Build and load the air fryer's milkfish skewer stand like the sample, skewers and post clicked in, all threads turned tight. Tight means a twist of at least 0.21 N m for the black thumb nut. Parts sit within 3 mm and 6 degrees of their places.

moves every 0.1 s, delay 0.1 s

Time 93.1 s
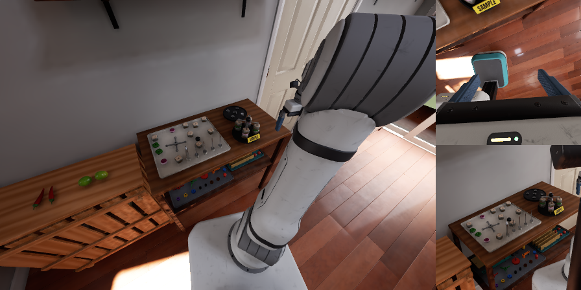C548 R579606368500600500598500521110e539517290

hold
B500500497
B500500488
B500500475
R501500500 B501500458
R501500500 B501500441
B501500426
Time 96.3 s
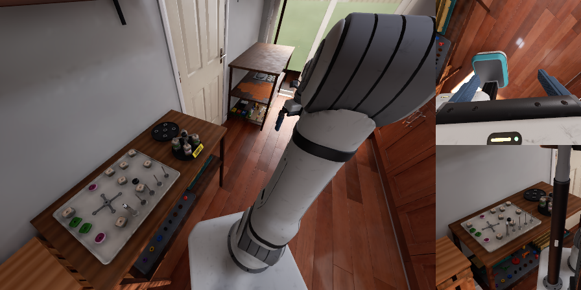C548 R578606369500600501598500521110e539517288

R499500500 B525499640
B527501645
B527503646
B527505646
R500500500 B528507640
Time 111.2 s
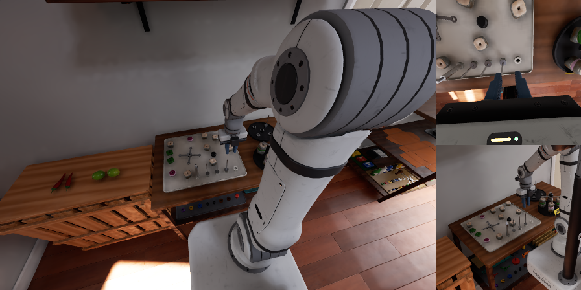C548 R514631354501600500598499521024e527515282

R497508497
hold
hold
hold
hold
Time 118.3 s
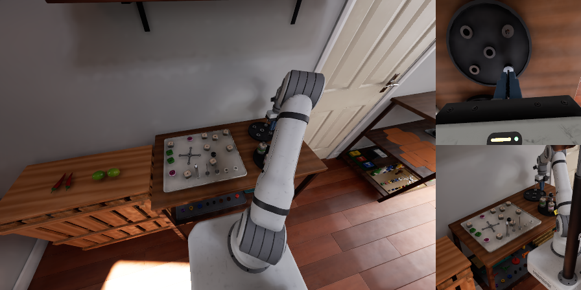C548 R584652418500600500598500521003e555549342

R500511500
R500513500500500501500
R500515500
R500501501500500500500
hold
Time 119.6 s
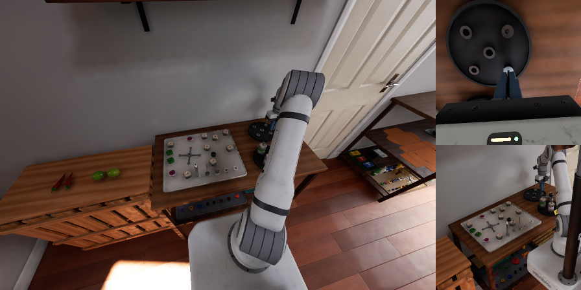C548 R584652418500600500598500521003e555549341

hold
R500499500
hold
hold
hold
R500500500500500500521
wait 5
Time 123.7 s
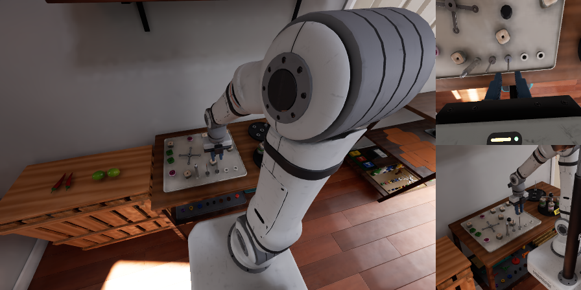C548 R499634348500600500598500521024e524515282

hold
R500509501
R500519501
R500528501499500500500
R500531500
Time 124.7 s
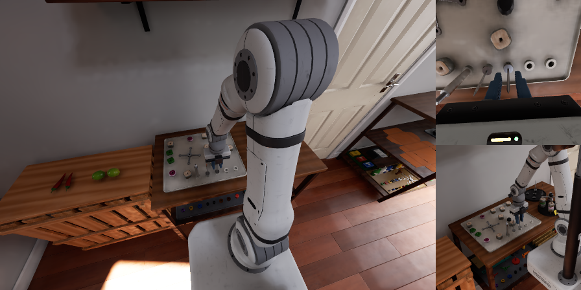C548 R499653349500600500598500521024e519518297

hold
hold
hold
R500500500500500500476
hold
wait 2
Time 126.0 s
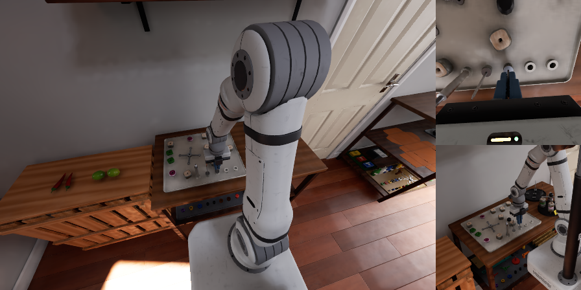C548 R499654349500600500598500521003e518519299

R503471504
R508463511
R517467523
R526482536
R532496544
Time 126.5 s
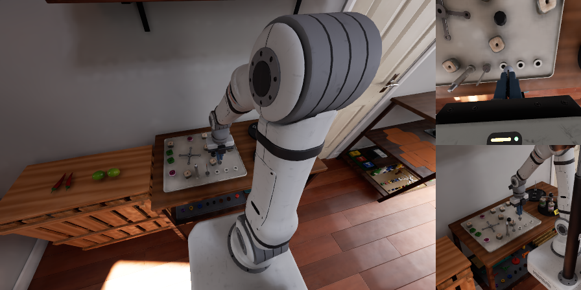C548 R503640355499600500598501521003e522516290

R534501547
R534501546
R534501546
R534502547
R534501547
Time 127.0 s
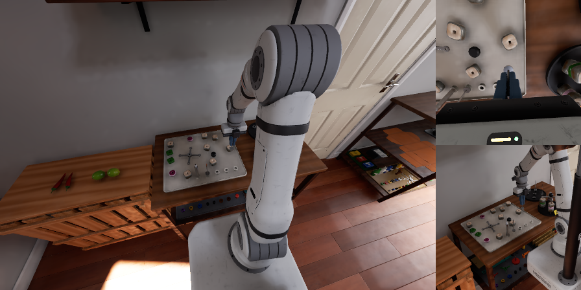C548 R520640378500600499598501521003e526520305

R533501547
R533501546
R533501546
R534501546
R534501546
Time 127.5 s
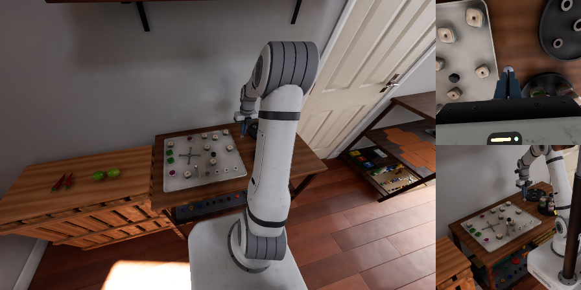C548 R537640401500600499598500521003e532529322

R533501546
R533501546
R533501546
R532502544
R529504540
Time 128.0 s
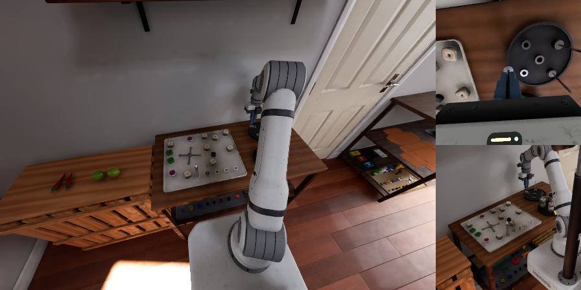C548 R556641426500600499598500521003e541545342

R522509530
R513515517
R505515507
hold
hold
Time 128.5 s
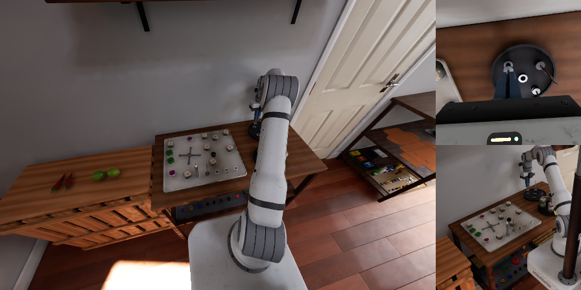C548 R562647435500600500598500521003e545555349

hold
hold
R500501500
R500502500
R500504500
R500505500
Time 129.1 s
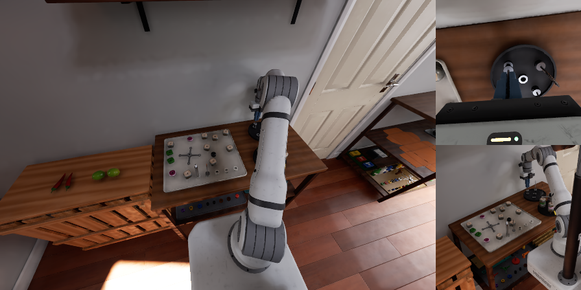C548 R562647435500600500598500521003e545555349

R500506500
R500505500
R500505499
R500505499
R500506500
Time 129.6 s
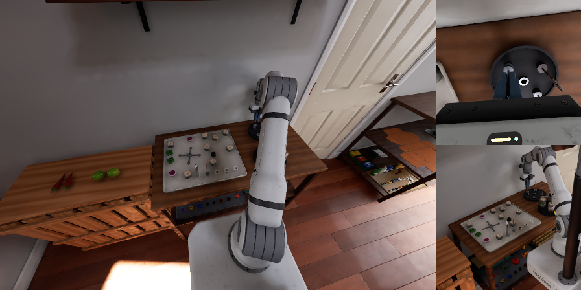C548 R562650435500600500598500521003e545556350

R500506500
R500505500
R500505500
R500507500
R500509500
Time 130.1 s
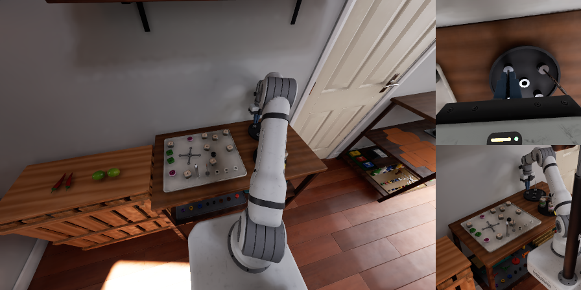C548 R562652435500600500598500521003e545557351

R500511500
R500512500
R500514500
R500501501
hold
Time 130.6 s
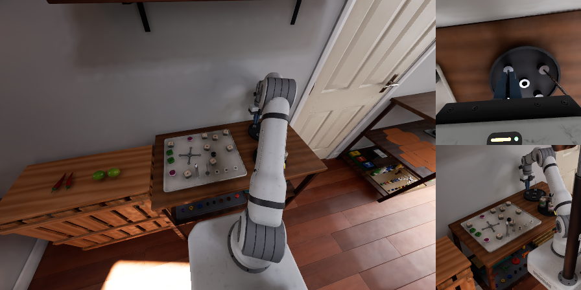C548 R562652435500600500598500521003e545557352

hold
hold
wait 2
R500500500
R500498500
hold
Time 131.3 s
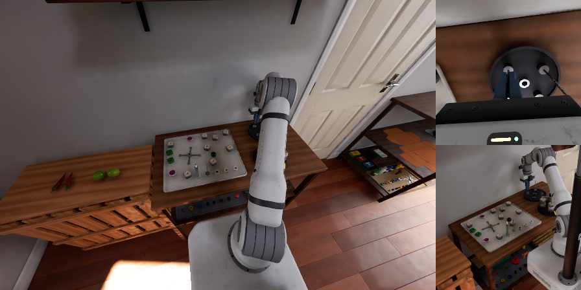C548 R562652435500600500598500521003e545557351

hold
hold
R500498500500500500521
hold
hold
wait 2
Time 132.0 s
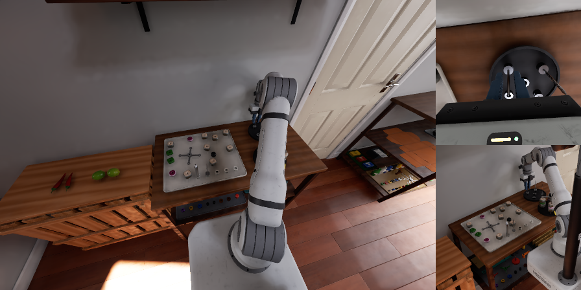C548 R562652435500600500598500521024e545557350

hold
R500494499
R500483499
R499467499
R499454498
R492454490
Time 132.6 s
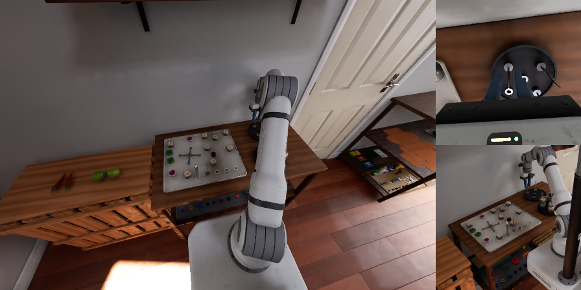C548 R562646434500600500598500521024e545554349

R481465477
R469481464
R464492457
R463498455
R463500455
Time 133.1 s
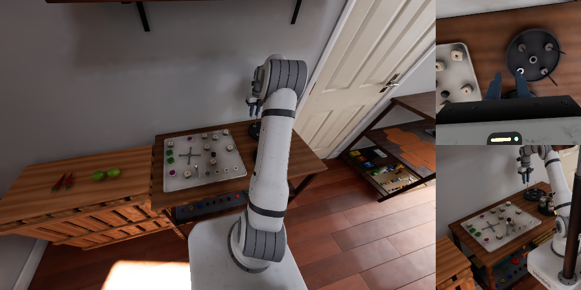C548 R551631422500600500598500521024e538539336

R463500455
R463500455
R463499455
R462499456
R462500455
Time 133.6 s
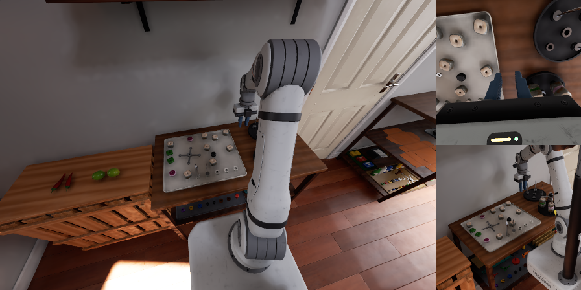C548 R533631400500600500598500521024e530527318

R463500455
R463500456
R463500456
R463500456
R463500455
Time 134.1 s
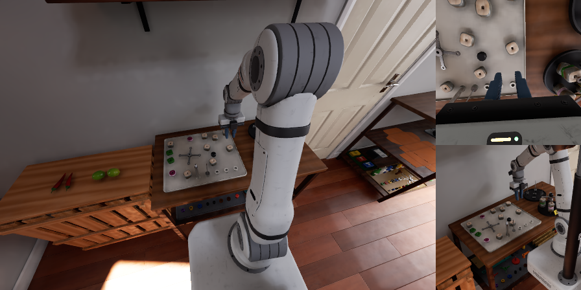C548 R514631378500600500598500521024e524519302

R463500455
R463500456
R463500457
R465500458
R472504466
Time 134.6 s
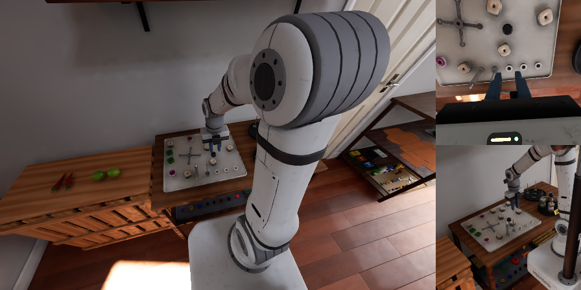C548 R495631356500600500598500521024e522516287

R482510479
R491512492
R497508498
hold
hold
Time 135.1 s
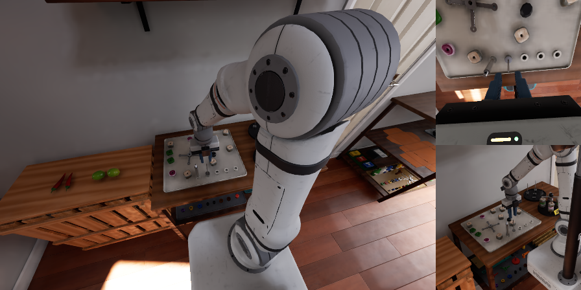C548 R487635346500600500598500521024e521515284

hold
hold
hold
R500509500
R500519500
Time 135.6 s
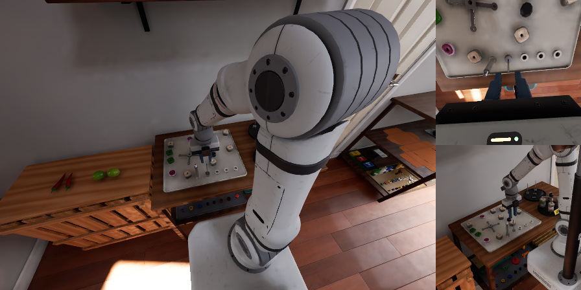C548 R486636346500600500598500521024e521516285

R499528500
R499531500
R500530500
R500527500
R501521500
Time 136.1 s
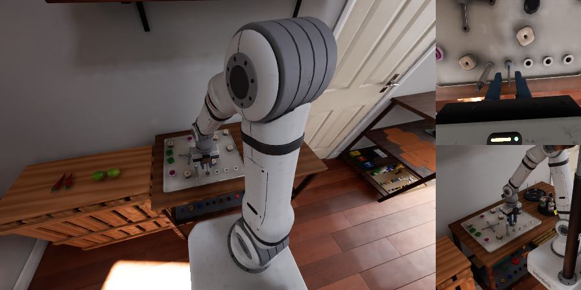C548 R486649346500600500598500521024e516518293

R500515500
R500507500
R500502500
hold
hold
hold
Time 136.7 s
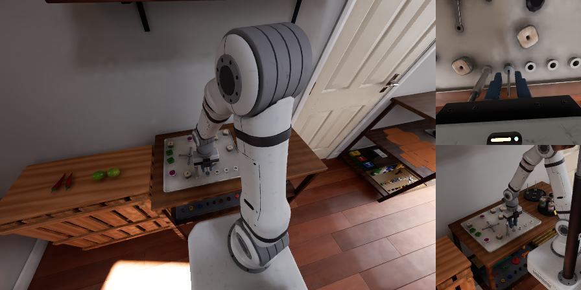C548 R486654346500600500598500521024e513520298

R500500500500500500476
hold
hold
hold
hold
hold
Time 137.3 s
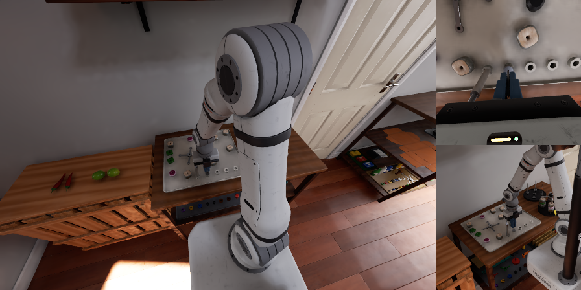C548 R486654346500600500598500521004e513520298

R500494500
R500483500
R504471503
R510462509
R521467518
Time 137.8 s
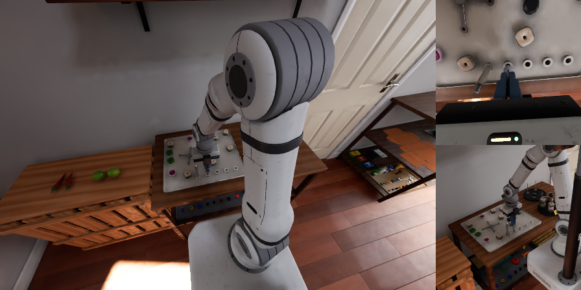C548 R487646347500600500598500522003e516518294

R532482528
R539495535
R542500538
R542501538
R543502537
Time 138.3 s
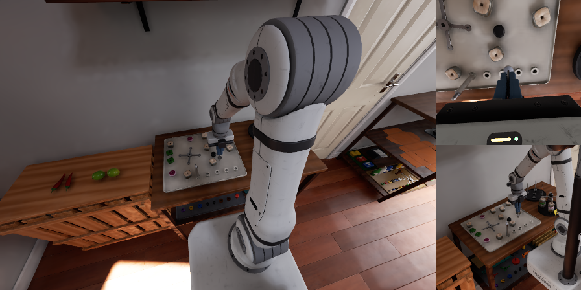C548 R504639361499600499598501521003e522517294

R542502538
R542501538
R542501538
R543501538
R542502538
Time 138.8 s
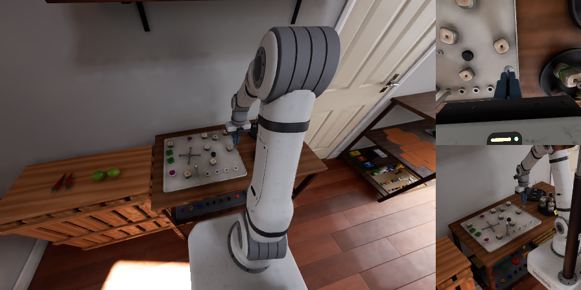C548 R526640380500600499598501521003e527521307

R542501538
R542501537
R542501537
R542501537
R542501538
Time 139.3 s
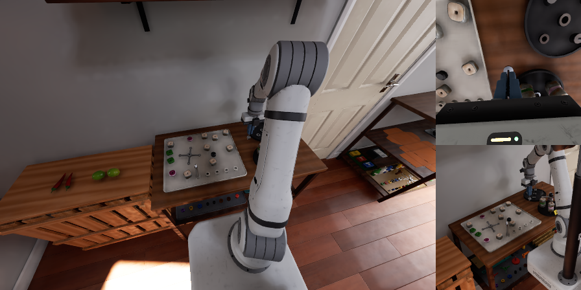C548 R547641399500600499598500521003e535528321

R540502536501501500500
R536505532
R527509524
R515515513
R505514505
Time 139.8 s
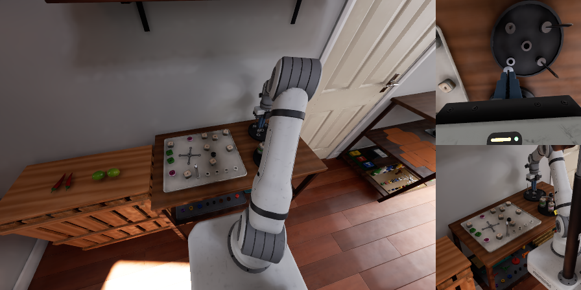C548 R564644414499600500598501521003e544539334

R501508501
hold
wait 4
R500501500
R500503500500499500500
R500505500
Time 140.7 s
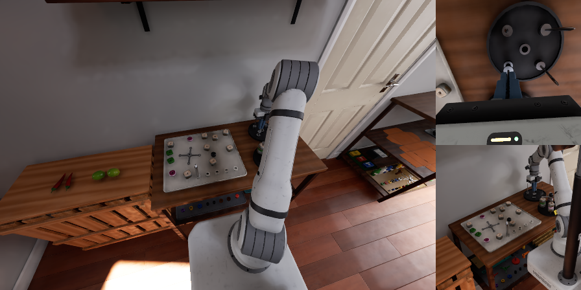C548 R565647415500600500598500521003e545541336

R499505500
R499505500
R500505500
R500506500
R500506500
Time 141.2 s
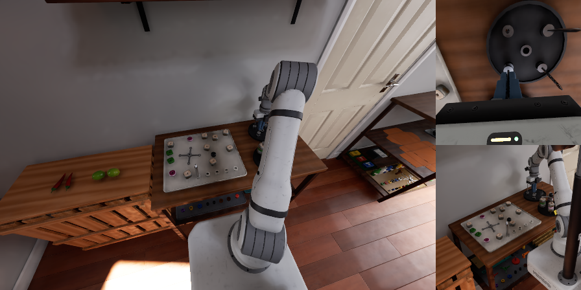C548 R565650415500600500598500521003e546542338

R500506500
R500505500
R500505500
R500505500
R500507500
